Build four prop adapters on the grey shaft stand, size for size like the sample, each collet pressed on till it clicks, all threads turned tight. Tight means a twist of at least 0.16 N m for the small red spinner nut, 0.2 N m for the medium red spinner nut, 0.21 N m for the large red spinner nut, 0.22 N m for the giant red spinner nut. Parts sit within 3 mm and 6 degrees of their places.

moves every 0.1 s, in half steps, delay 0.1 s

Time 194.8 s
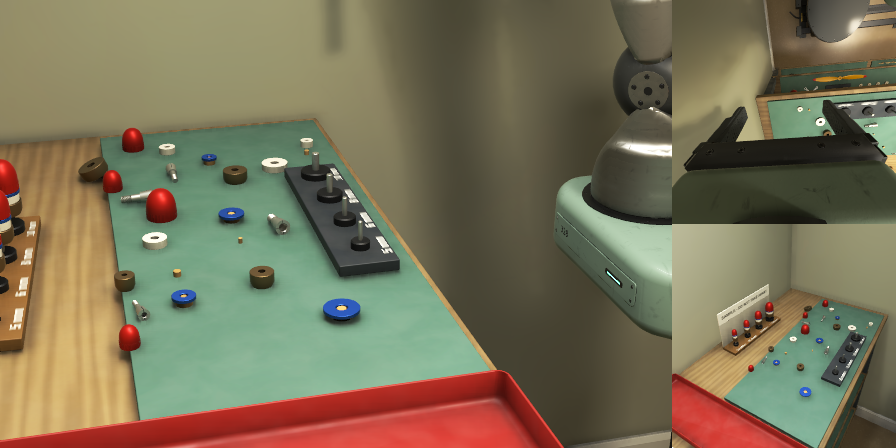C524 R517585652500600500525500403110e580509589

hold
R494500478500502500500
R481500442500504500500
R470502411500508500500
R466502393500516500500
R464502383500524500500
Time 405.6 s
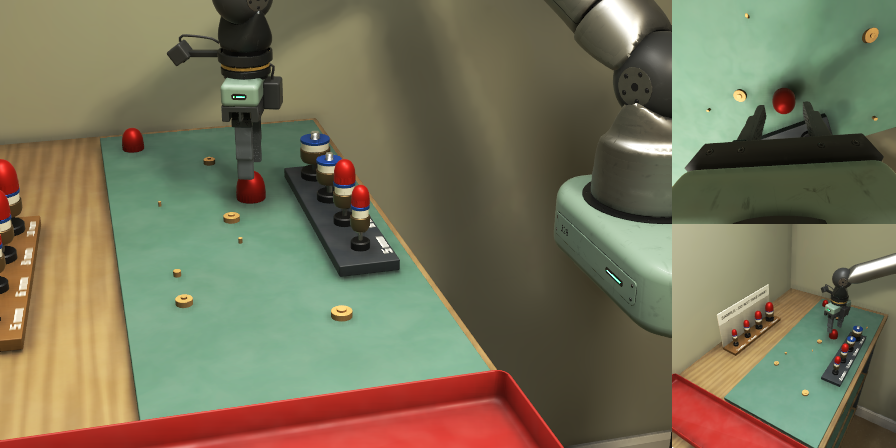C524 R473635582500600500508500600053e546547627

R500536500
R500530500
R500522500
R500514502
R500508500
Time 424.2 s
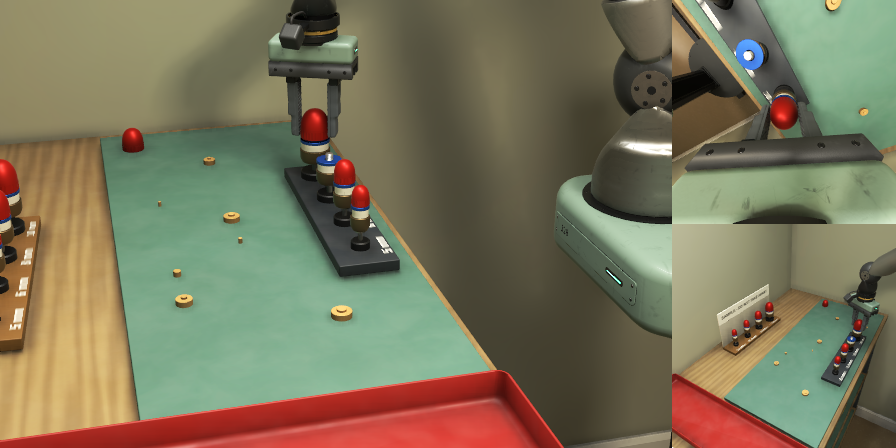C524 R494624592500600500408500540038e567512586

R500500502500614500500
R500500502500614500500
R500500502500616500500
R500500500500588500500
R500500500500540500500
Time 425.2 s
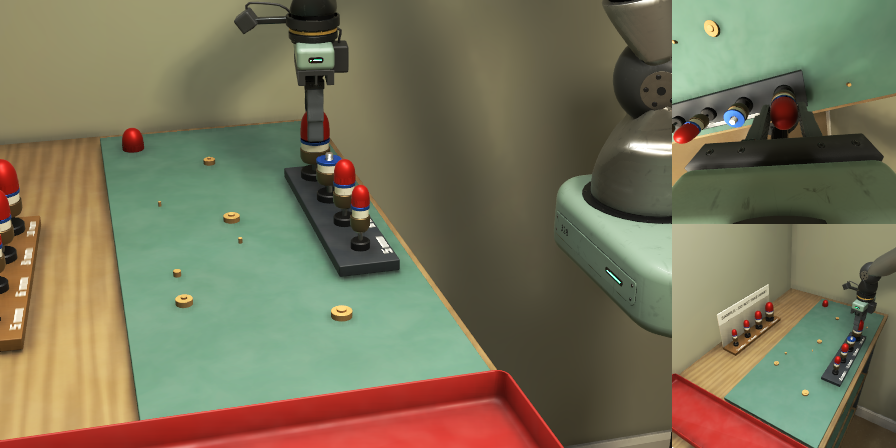C524 R494624592500600500492500600049e566512581

hold
hold
R500500500500472500500
R500500500500426500500e502502518
R500500500500396500500
R500500502500388500500
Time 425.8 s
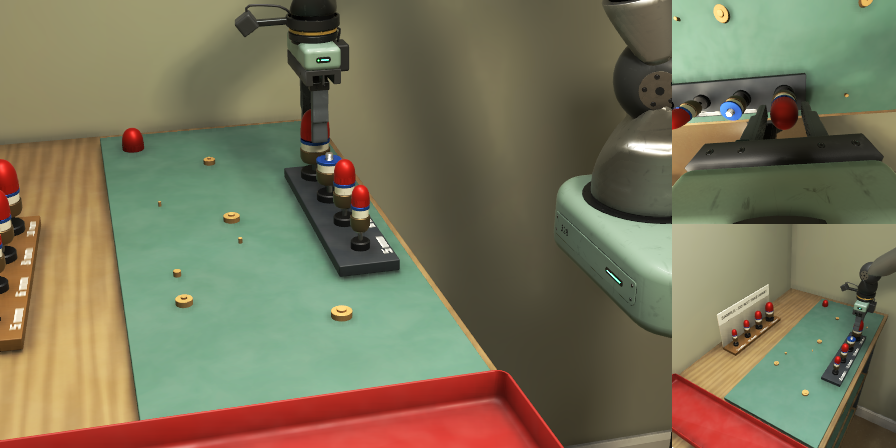C524 R494624592500600500455500589048e567512584

R500500500500386500500
R500500500500386500500
R500500500500386500500e502502522
R500500500500384500500
R502500500500386500500
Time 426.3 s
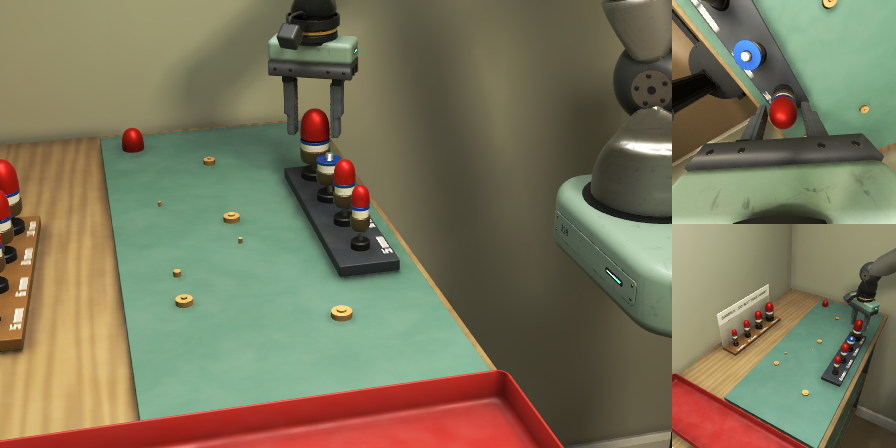C524 R494624592500600500400500500048e568512589

R502500498500386498500
R500500500500386498500e503506528
R498502502500386500500
R500500500500386500500
R500500498500386500500
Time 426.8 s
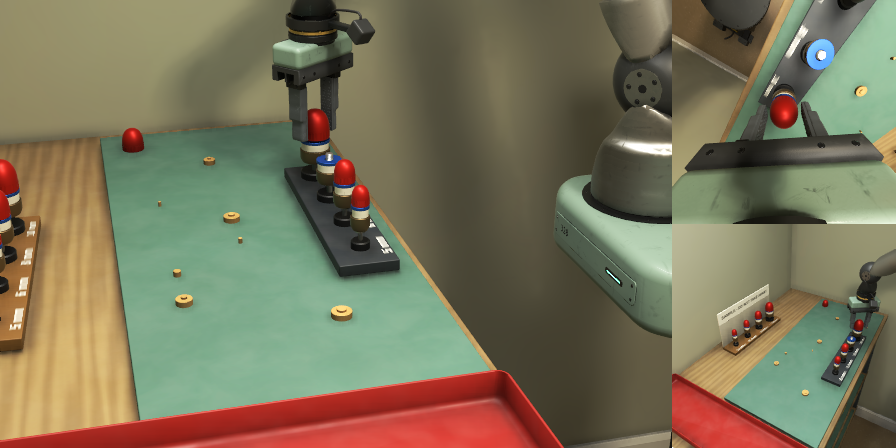C524 R494624592500600500456500410048e568514595

R500500500500386500500e503508534
R500500502500386500500
R500500500500386500500
R500500498500386500500
R500502500500386498500e503518542
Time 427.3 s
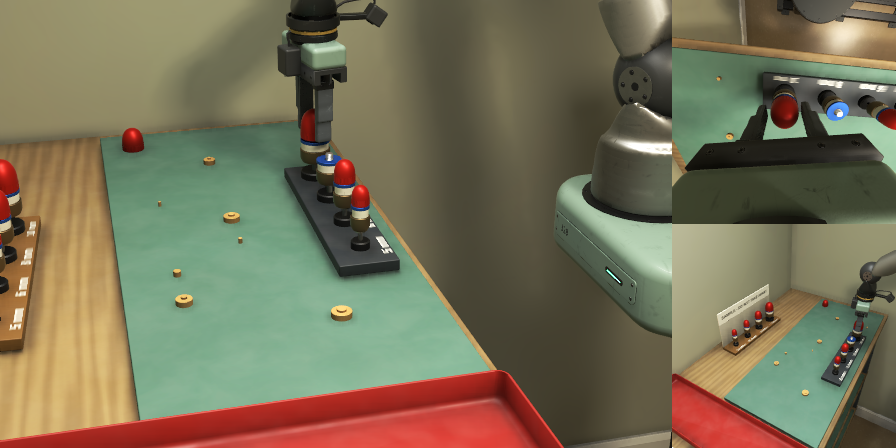C524 R494624592500600500561500421048e569516604

R500500502500386500500
R500500500500386500500
R500500498500384500500e499524552
R500502500500386500500
R502500502500386500500
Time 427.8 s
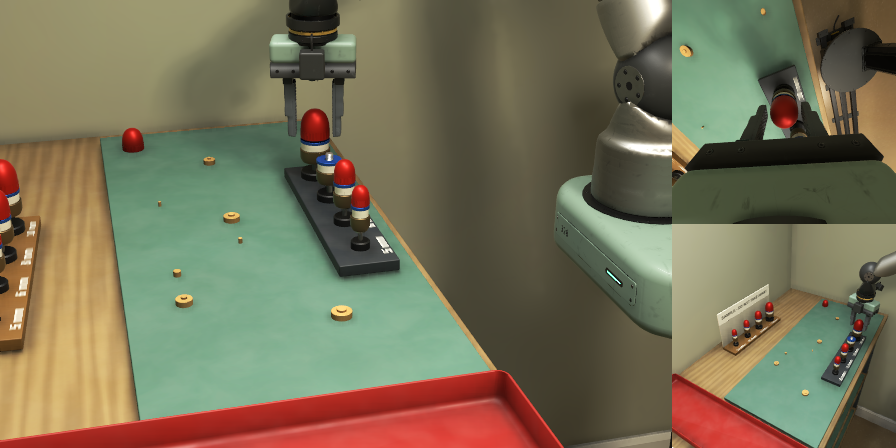C524 R494624592500600500598500520048e570523618

R500500500500412500460
R498500500500460500460
R500500500500492500462
hold
R500500500500526500500
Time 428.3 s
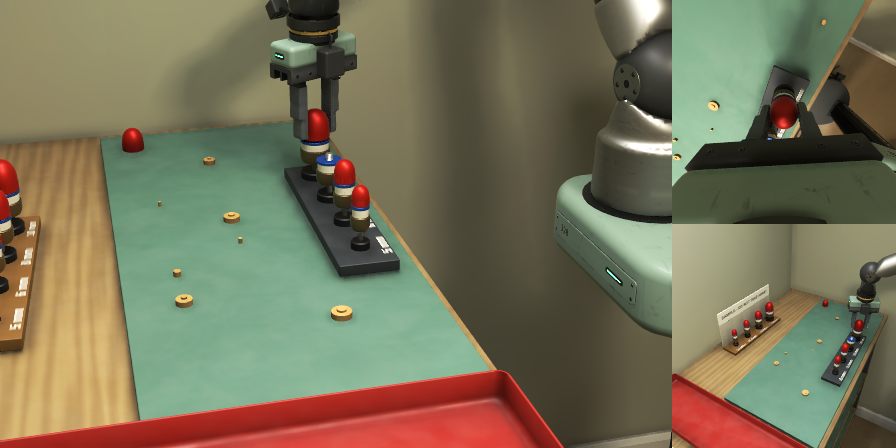C524 R495624592500600500576500565038e570526622

R500502500500574500500e499482472
R500502500500606500500
R500502500500614500500
R498502500500614500500
R498502500500614500500
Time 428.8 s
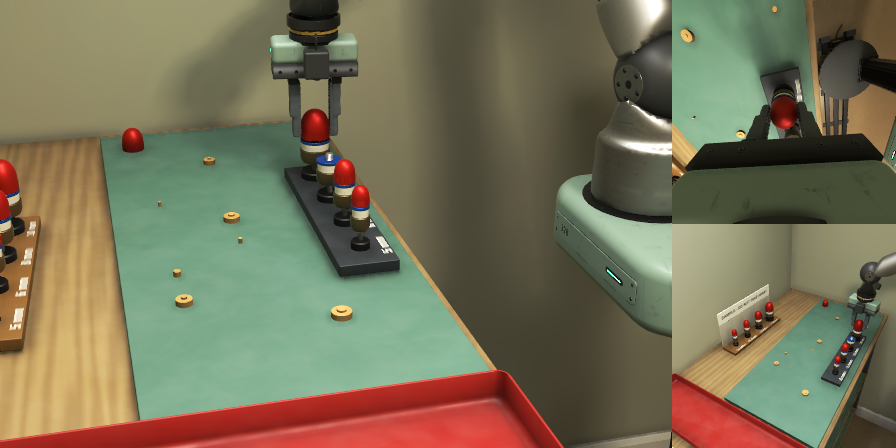C524 R495624592500600500599500489038e570519611

R498502500500614500500e497484458
R498502500500614500500
R498500500500614500500
R498500500500614500500e495490468
R498500500500616500500
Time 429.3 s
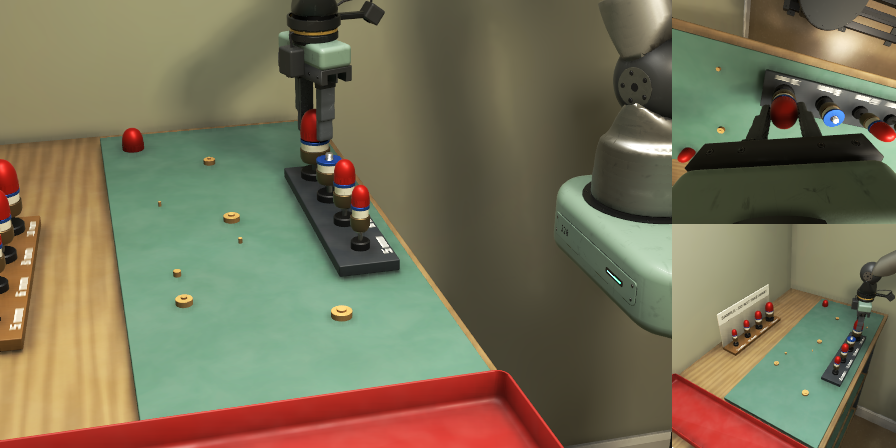C524 R495624592500600500534500406038e569515600

R498500500500614500500
R498500500500614500500
R498500500500614500500
R498500500500614500500e496498482
R498500500500614500500
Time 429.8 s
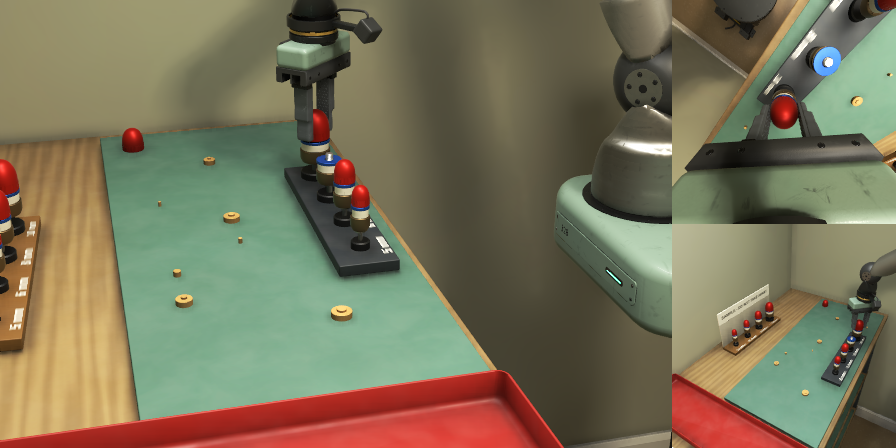C524 R495625592500600500431500427038e568513592

R498500500500614500500
R498500500500616500500
R498500500500616500500
R498500500500614500500
R498500500500614500500e498498488
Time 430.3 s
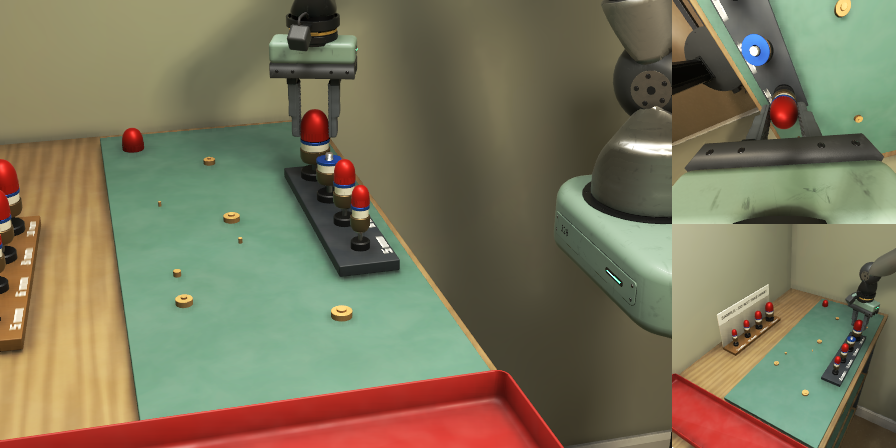C524 R495625592500600500405500530038e567512585

R500500500500614500500
R500500500500614500500
R500500500500614500500
R500500500500588500500
R500500500500540500500
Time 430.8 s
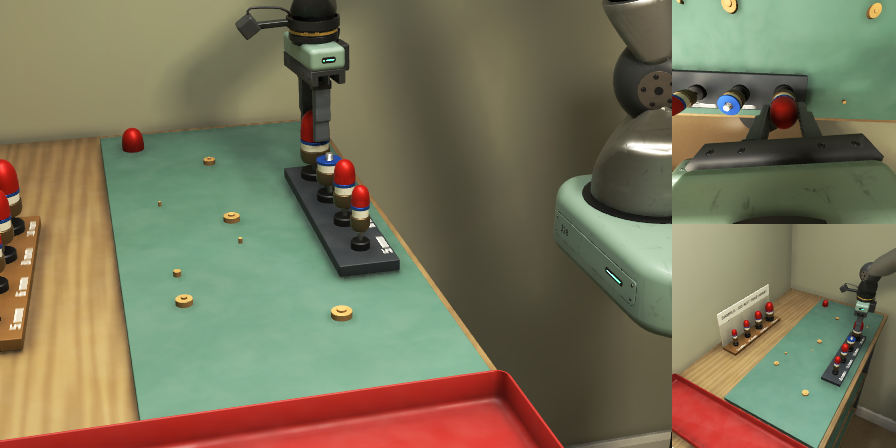C524 R495625592500600500482500598038e566512581

hold
hold
R500500500500500500510
hold
hold
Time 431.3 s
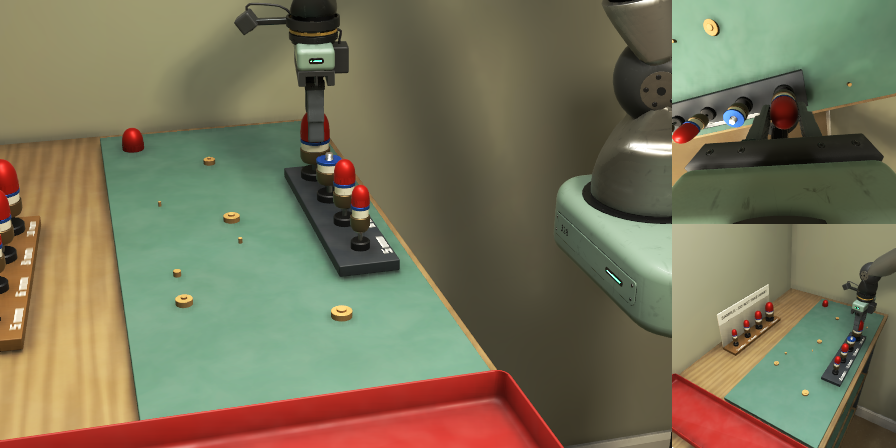C524 R495625592500600500491500600048e566512581

hold
R500500500500492500500
R500500500500450500500
R500500500500406500500e502502520
R500500500500390500500
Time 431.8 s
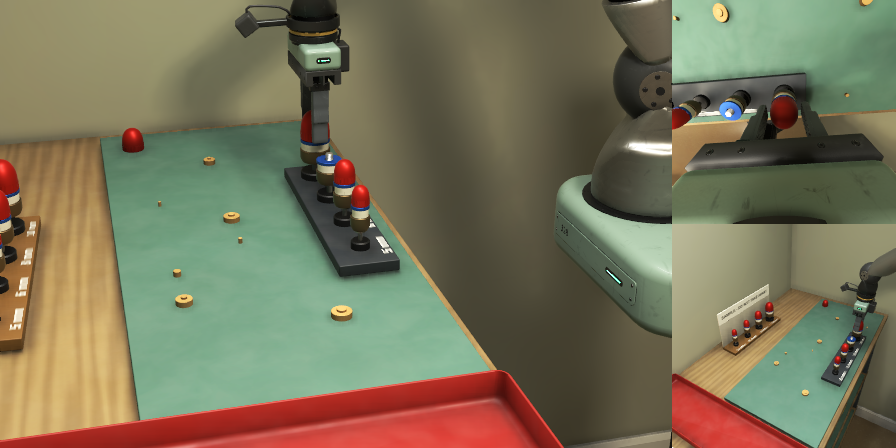C524 R495625592500600500455500589048e567512583

R500500500500388500500
R500500500500386500500
R500500502500384500500
R500500500500384500500e502504524
R500500498500386500500
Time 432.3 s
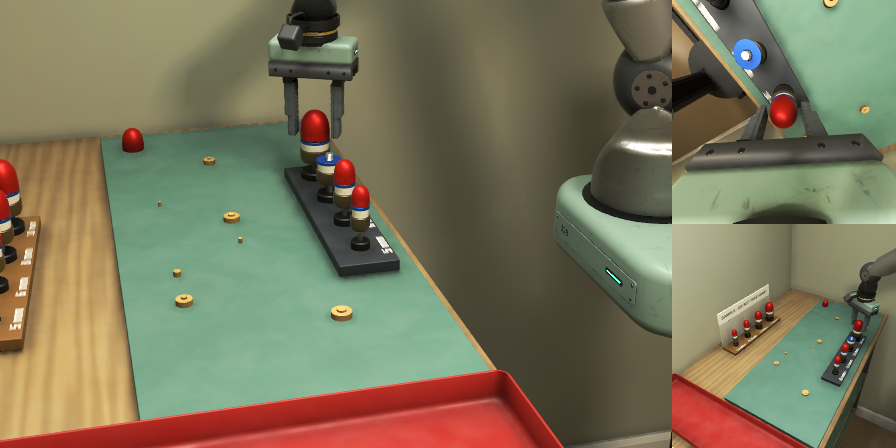C524 R494625592500600500400500499048e568512588

R500502500500386500500
R500502500500386498500
R500500500500386498500
R500498500500386500500e505506530
R500500500500386500500
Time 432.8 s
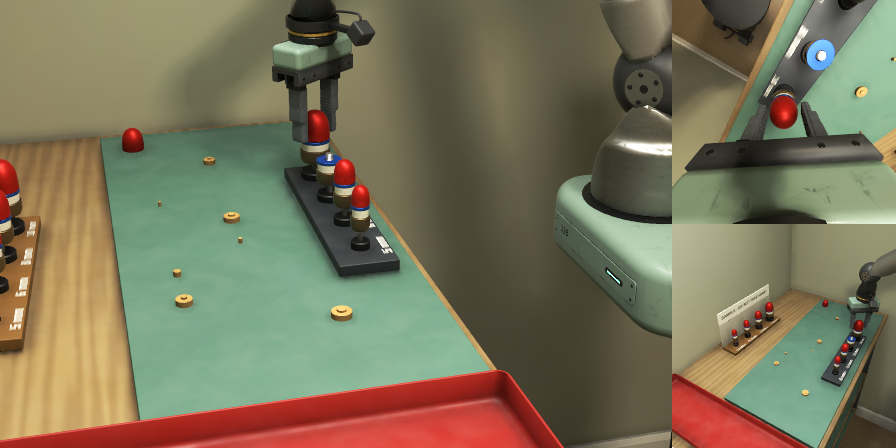C524 R494625592500600501456500410048e568514594

R500502502498386500500
R500500498498386500500
R500500500500386500500e503510534
R500500500500386500500
R500500502500386500500
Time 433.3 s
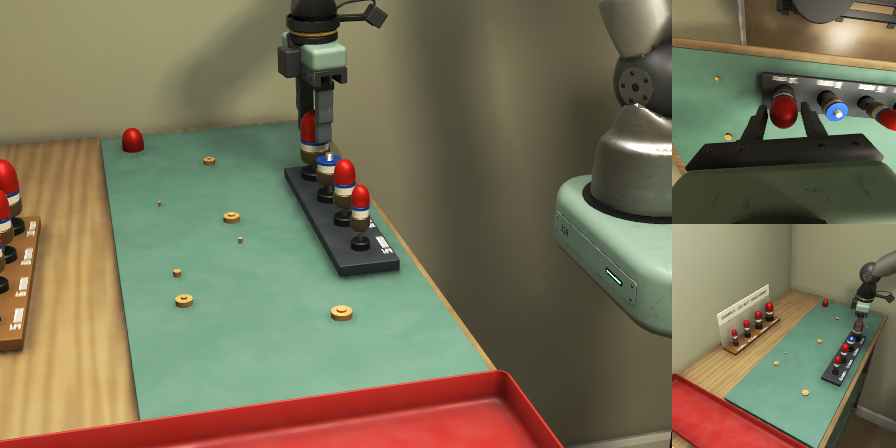C524 R494625592500600500561500421048e569516603

R500500500500386500500e503516542
R500500500500386500500
R500500500500386500500
R500500498500386500500e501526550
R500502500500386500500
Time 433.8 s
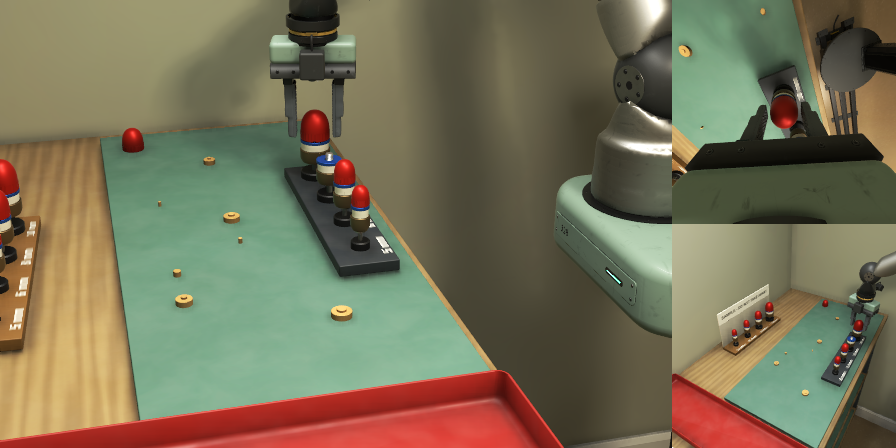C524 R494625592500600500598500520048e570522616

R500502502500394500460
R500500500500436500460
R498500500500478500462
hold
R500500500500510502500
